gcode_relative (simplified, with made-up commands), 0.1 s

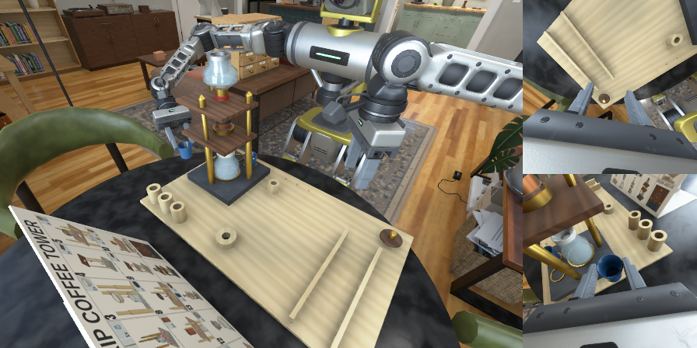R 435 -285 870, 25 78 -58, 96 -30 1, 44. L 384 231 1004, 0 0 -100, -76 -66 0, 56. Base. Camera 792 312 1296, -61 -47 -64, -64 77 4

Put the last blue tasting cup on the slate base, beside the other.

T1 G91 G1 X-28.3 Y-2.2 Z-0.1 A-0.1 B-0.1 C5.6 S36.6
